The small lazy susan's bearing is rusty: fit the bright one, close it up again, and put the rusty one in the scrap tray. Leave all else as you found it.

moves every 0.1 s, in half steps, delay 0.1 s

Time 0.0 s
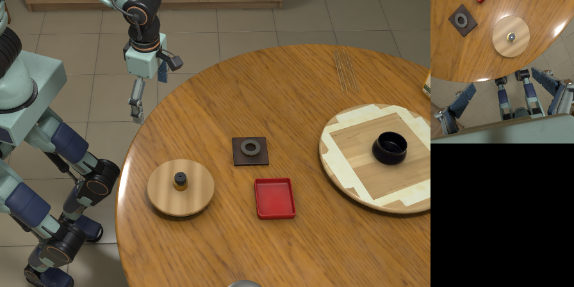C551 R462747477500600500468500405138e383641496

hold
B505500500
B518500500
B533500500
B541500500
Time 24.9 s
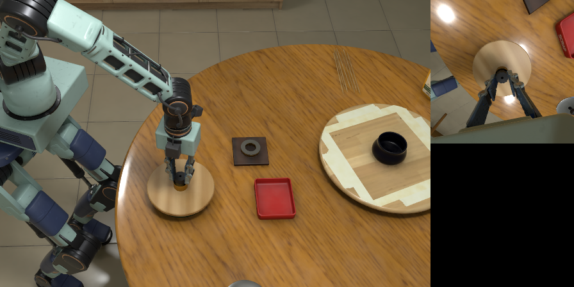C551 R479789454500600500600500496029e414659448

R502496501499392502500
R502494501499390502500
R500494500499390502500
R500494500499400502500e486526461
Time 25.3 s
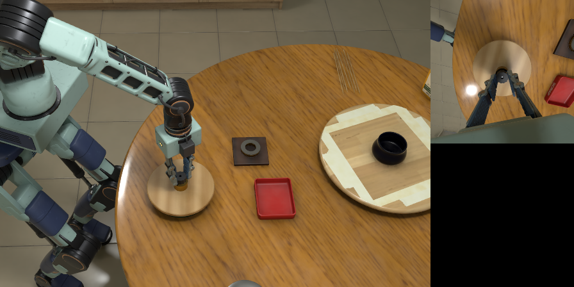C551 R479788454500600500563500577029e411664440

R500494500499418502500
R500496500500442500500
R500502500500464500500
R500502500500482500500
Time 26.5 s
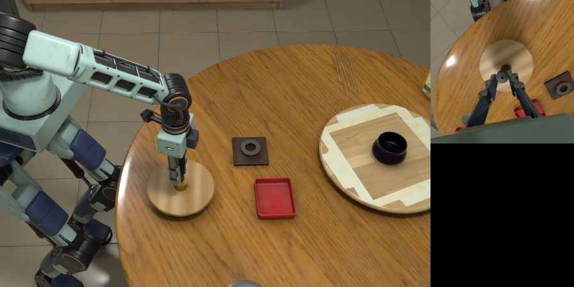C551 R477782447500600500537500593029e403664436

R460504402500592500500
R462516403500594500500
R465542414498592499500
R474564429498590499500e513522481
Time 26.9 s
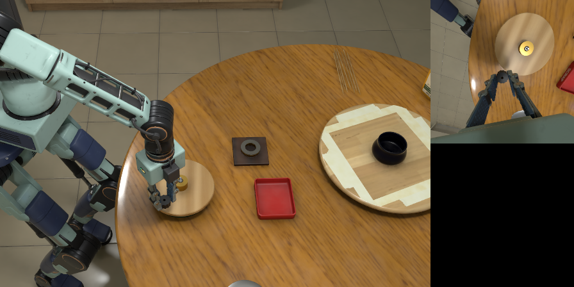C551 R469785426500600501588499548029e399663436

R483580454498580499500
R490582475498562499500
R496564491498534499500
R501544498498514499500
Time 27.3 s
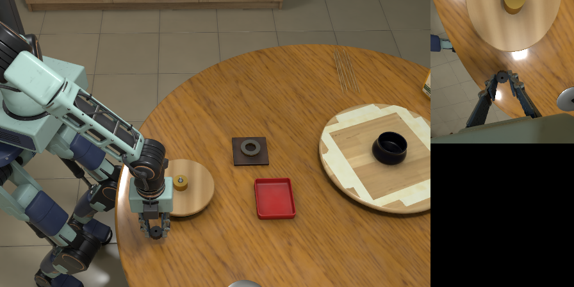C551 R465803417500600500600500495029e405670431

R499524502
R499512502
hold
hold
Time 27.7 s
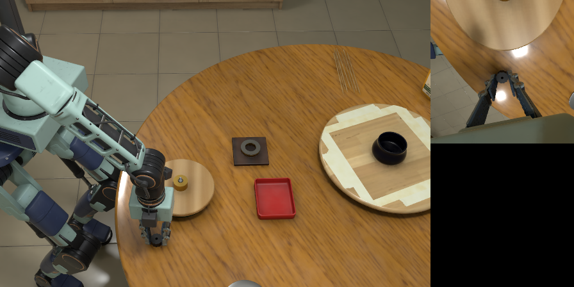C551 R466806417500600499600500493029e407671431

R499506502500498500527
hold
hold
hold
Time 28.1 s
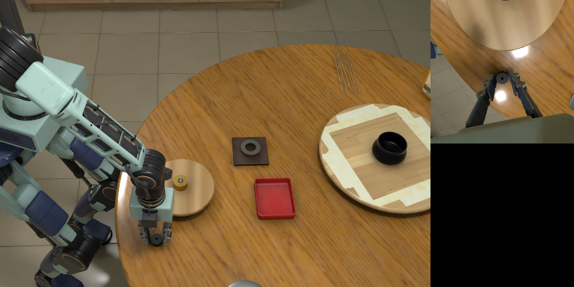C551 R466807418500600500600500494046e407672431

hold
hold
R500492500
R500478500
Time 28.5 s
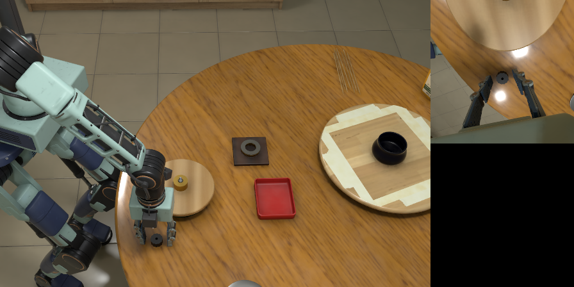C551 R465806418500600499600500494056e407671431

R499460502502506501500
R502440507502514501500
R508424517500532500500
R513418535500558500500
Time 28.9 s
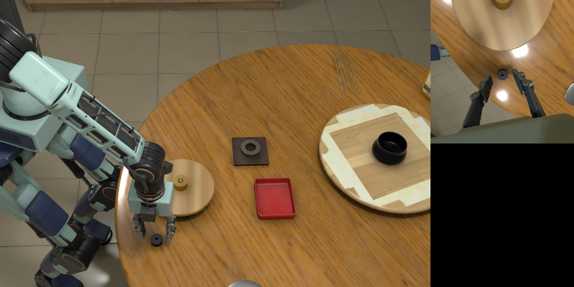C551 R466794419500600500598500481056e403664437

R522432556500578500500
R530452574500590500500
R534476588500592500500
R537490593501594498500
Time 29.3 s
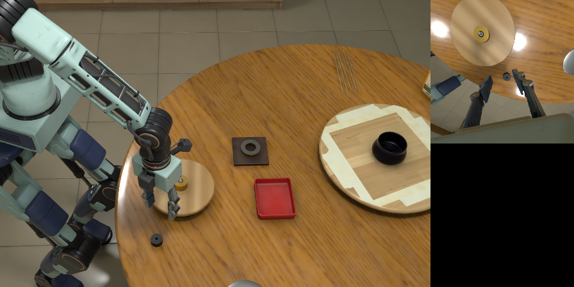C551 R472783434500600499568499426056e408655452

R535500586502590499500
R530504574502584499500e531496537
R522508556502564501500
R514508539500538500500
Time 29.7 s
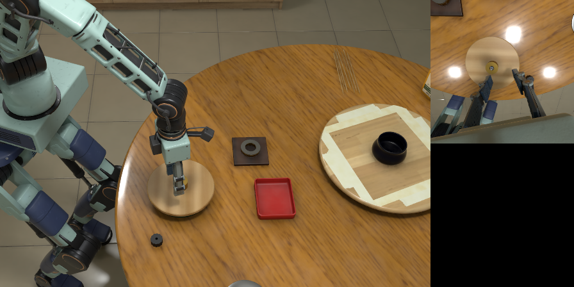C551 R478783449500600500519500402056e415653462

R509508519501518498500
R502508507
R500506500
hold
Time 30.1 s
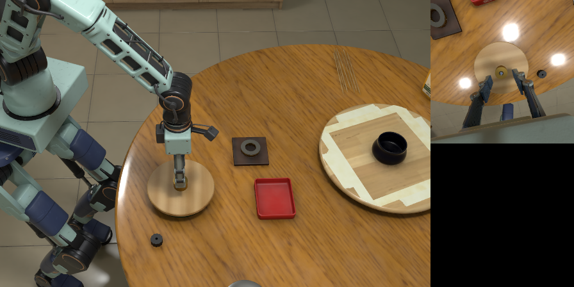C551 R479785453500600500506500400056e416653463

hold
hold
R499514502
R499528502
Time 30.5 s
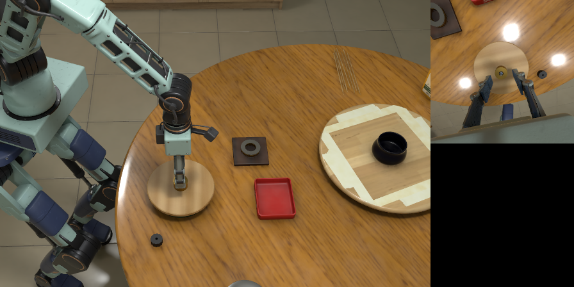C551 R479787453500600500506500400056e417654462

R499538502
R500538500
R500530500
R500518500
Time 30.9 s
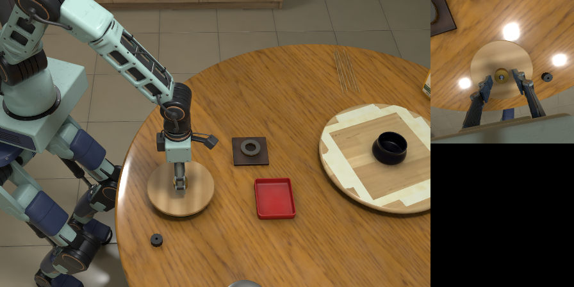C551 R479794453500600500506500400056e421657460

R500510500
hold
R500502500
R500500500500500500460
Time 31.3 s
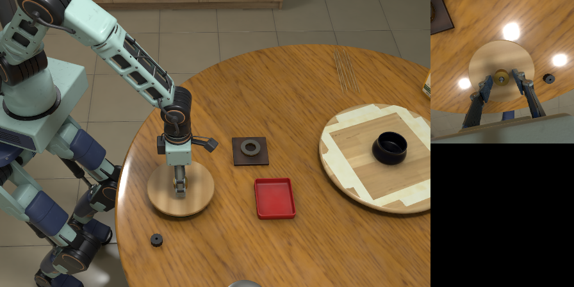C551 R479795453500600500506500400055e422657460

R500500500500500500460
R500500500500500500460
R500500500500500500460
R501500498500500500490
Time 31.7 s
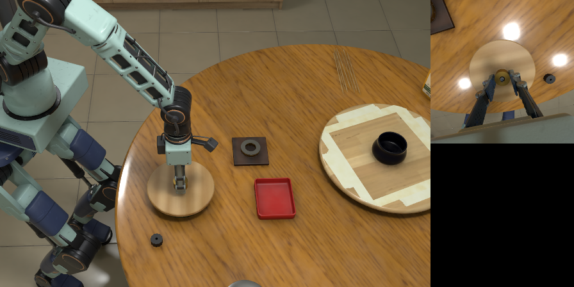C551 R479795453500600500506500400037e422657460

R501500498500500500490
R501496498500500500490
R501484498
R501464498
